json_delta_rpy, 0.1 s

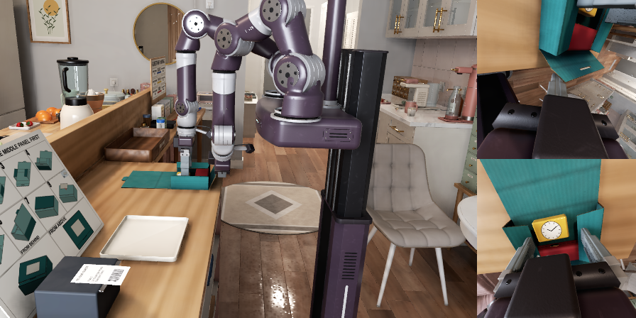R 385 -181 50, 1 -1 -100, 2 -100 1, 94. L 252 -99 60, 2 -64 -76, 2 -76 64, 0. Base. Camera 216 1204 498, -1 -96 -28, -100 0 4

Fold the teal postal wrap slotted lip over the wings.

{"left": {"position": {"x": 7.3, "y": -2.2, "z": 5.0}, "rotation": {"roll": -0.4, "pitch": -0.1, "yaw": 0.0}}}
